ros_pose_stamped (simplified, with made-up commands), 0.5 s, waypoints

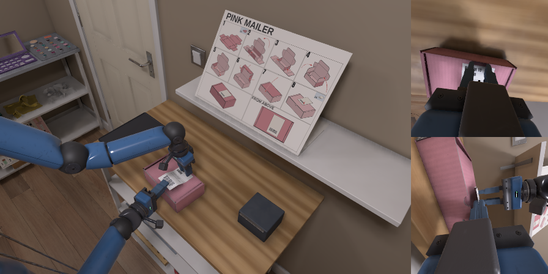R 535 38 930, 96 26 -4, 4 0 100, 0. L 640 41 930, 16 0 -99, 0 -100 0, 26. Base. Camera 223 -558 1808, 47 54 -70, 75 -66 0
right_pose: {position: {x: 0.5354, y: 0.0383, z: 0.9299}, orientation: {x: 0.438, y: 0.571, z: 0.553, w: 0.420}}
right_gripper: {position: 0.0003}
left_pose: {position: {x: 0.6398, y: 0.0405, z: 0.9296}, orientation: {x: 0.997, y: 0.002, z: 0.079, w: 0.000}}
left_gripper: {position: 0.0261}
base: {forward: 0.0000, left: 0.0000, turn_left: 0.000}

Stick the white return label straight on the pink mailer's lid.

right_pose: {position: {x: 0.5354, y: 0.0383, z: 0.9319}, orientation: {x: 0.433, y: 0.568, z: 0.555, w: 0.426}}
right_gripper: {position: 0.0093}
left_pose: {position: {x: 0.6405, y: 0.0411, z: 0.9184}, orientation: {x: 0.997, y: 0.003, z: 0.078, w: 0.000}}
base: {forward: 0.0003, left: 0.0000, turn_left: 0.000}
